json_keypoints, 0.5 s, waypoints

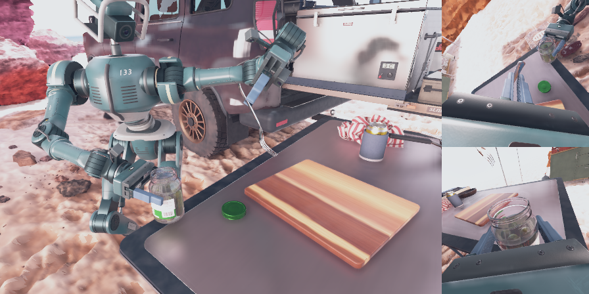R 542 297 97, 26 94 -21, 96 -27 -1, 80. L 492 505 312, 65 -50 -58, -75 -25 -62, 8. Camera 1089 481 464, -91 -8 -41, -7 100 -4
{"right": {"points": [510.9, 183.6, 122.0, 494.1, 310.2, 97.6, 590.5, 283.1, 96.1]}, "left": {"points": [414.0, 564.7, 381.0, 481.0, 501.4, 302.9, 502.1, 508.4, 320.4]}}

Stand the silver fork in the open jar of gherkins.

{"right": {"points": [511.0, 183.2, 124.4, 499.0, 308.4, 99.6, 585.9, 284.0, 98.6]}, "left": {"points": [435.9, 467.1, 378.9, 498.7, 380.5, 323.7, 515.0, 392.0, 327.8]}}
